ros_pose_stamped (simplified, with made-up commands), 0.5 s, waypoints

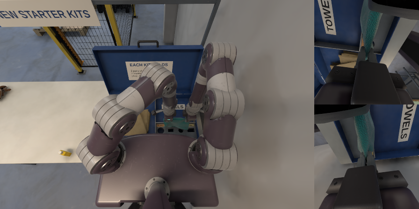R 309 -203 973, -6 0 -100, 100 1 -6, 9. L 310 -69 974, -5 0 -100, -100 0 5, 12. Base. Head 0 62. Camera 6 -2 1764, 47 0 -88, 0 -100 0
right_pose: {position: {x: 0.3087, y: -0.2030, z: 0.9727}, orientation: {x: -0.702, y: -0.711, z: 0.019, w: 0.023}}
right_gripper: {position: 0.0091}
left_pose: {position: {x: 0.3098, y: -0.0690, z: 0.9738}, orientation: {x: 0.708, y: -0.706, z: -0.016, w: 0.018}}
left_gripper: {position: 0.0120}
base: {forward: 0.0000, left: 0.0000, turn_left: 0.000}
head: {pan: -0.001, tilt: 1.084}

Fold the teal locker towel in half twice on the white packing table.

right_pose: {position: {x: 0.3067, y: -0.2050, z: 0.9587}, orientation: {x: -0.702, y: -0.711, z: 0.027, w: 0.030}}
right_gripper: {position: 0.0050}
left_pose: {position: {x: 0.3078, y: -0.0730, z: 0.9578}, orientation: {x: 0.708, y: -0.706, z: -0.016, w: 0.020}}
left_gripper: {position: 0.0066}
base: {forward: 0.0000, left: -0.0003, turn_left: 0.000}
head: {pan: -0.013, tilt: 1.085}
